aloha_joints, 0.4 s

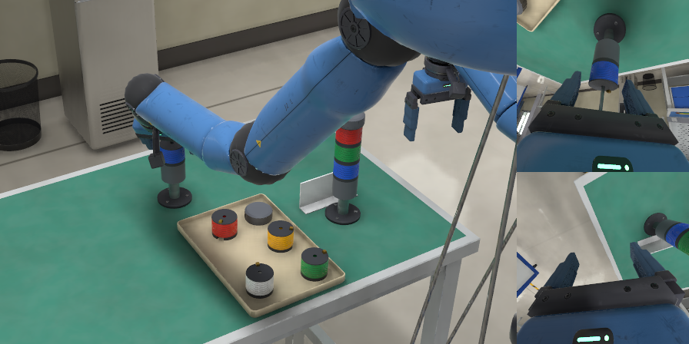R joints -10 17 96 0 -113 10, 522 -141 181, 0 0 -100, 0 100 0, 94. L joints 21 31 59 29 -68 -57, 694 344 136, 51 -29 -81, 49 87 0, 76. Torso joints 785. Base. Camera -734 646 1045, 79 -27 -56, -32 -95 1
[0.367, 0.538, 1.026, 0.511, -1.182, -0.987, 0.81, -0.168, 0.297, 1.681, 0.000, -1.978, 0.168, 1.00, 0.785, 0.000, 0.000, 0.000]

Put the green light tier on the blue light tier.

[0.285, 0.449, 1.320, 0.251, -1.358, -0.551, 0.85, -0.167, 0.297, 1.680, 0.000, -1.978, 0.167, 1.00, 0.785, 0.000, 0.000, 0.000]
